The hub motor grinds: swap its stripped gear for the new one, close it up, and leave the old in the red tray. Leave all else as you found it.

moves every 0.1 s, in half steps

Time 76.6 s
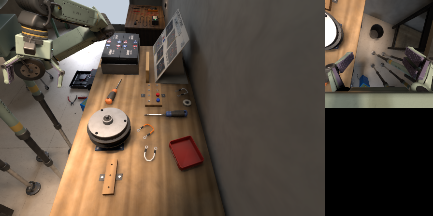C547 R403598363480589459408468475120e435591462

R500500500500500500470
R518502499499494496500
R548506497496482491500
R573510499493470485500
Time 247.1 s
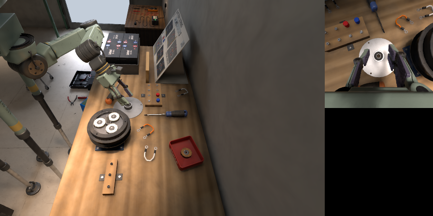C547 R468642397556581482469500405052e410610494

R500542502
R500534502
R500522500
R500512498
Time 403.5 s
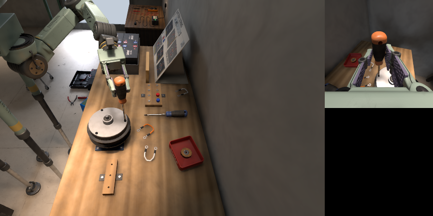C547 R472594359533532411406500466032e402580490

R502510500504524501500
R502512502502528502500
R500500500500494500500
hold
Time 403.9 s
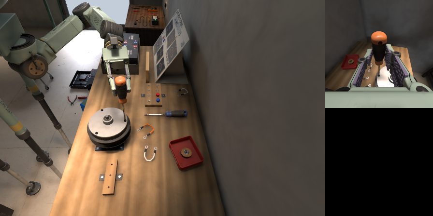C547 R472594360528532410405500470032e408589490

hold
R502502500
R502502500
R500498500
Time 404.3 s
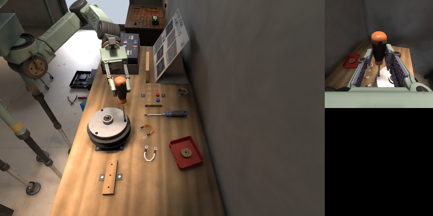C547 R472594359529533410405500469032e406585490

R498490500
R495476495500504500500
R484460477500514500500
R468458457500524500500
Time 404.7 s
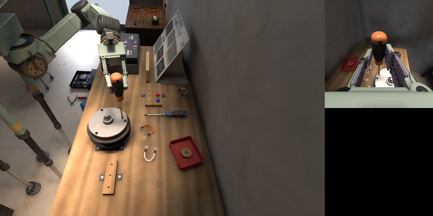C547 R470588356523533408403500476032e408586489

R445472441500532500500
R428490438500534500500
R425500454500528500500
R435502475500520500500
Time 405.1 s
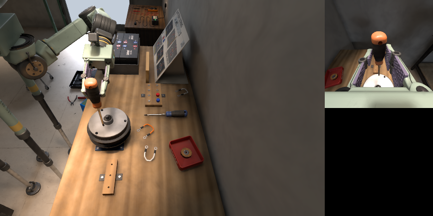C547 R455586346503534406400500497032e418590483

R453502488500512500500
R470502493500508500500
hold
R496500501
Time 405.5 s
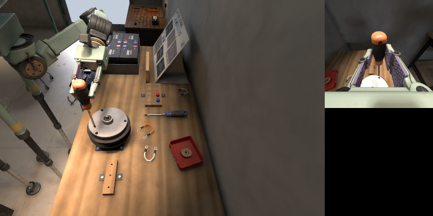C547 R450586344498534406400500502032e419591483

hold
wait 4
R500502500
R500506498
R500508500498500500500e498502502
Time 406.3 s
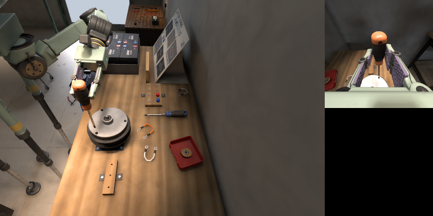C547 R450587344498533406400500502032e419592483

R500510502
R505510503498500502500
R504510501
R502510500
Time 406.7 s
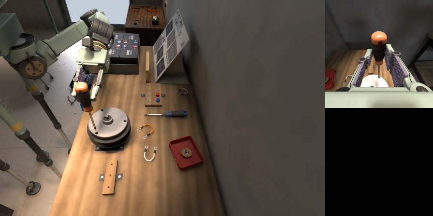C547 R450589345498532405400499502032e419593483

R500510498
R500510500
R500510500
R500510500
